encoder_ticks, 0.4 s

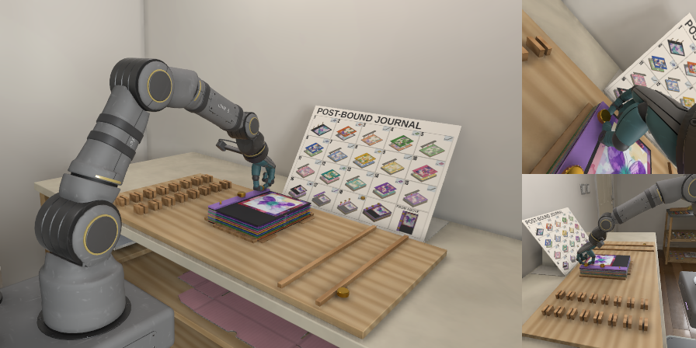R joints -9 26 -4 90 -4 27 9, 600 57 888, 0 1 -100, 100 0 0, 6, tips 11 26 90, 15 51 91, 5 38 53. Torso joints 440. Base. Camera -265 -634 1254, 75 60 -28, 64 -77 5
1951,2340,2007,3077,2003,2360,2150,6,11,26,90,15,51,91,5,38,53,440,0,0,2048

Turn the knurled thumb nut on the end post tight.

1927,2340,1984,3079,1986,2362,2192,0,19,40,82,17,39,84,5,37,53,440,0,0,2048
